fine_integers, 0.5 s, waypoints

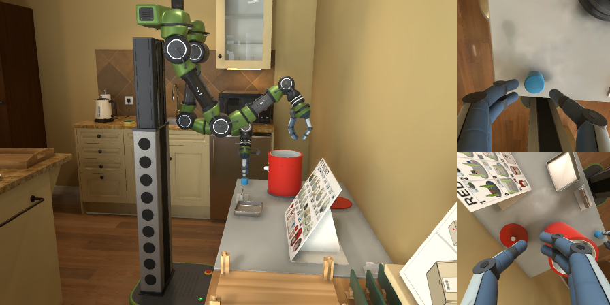R 623 -177 333, 1 0 -100, -89 45 -1, 20, tips 0 -19 146, 12 18 147, -12 18 147. L 359 128 65, 0 0 -100, 0 -100 0, 48, tips 0 34 145, 12 -32 146, -12 -32 147. Base. Camera 485 -1899 656, -10 97 -23, 99 11 1
62274,-17743,33282,-16403,26696,-40,1996,0,-1929,14584,1151,1763,14693,-1152,1791,14698,35920,12849,6457,-31410,-21,19,4840,0,3375,14515,1152,-3159,14636,-1151,-3192,14659,0,0,0

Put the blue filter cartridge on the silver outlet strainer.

62266,-17741,33289,-16402,26696,-38,1945,0,-1865,14537,1152,1752,14698,-1151,1779,14703,36008,12654,3575,-31414,55,17,5285,0,3578,14500,1151,-3403,14626,-1152,-3424,14643,0,-10,0
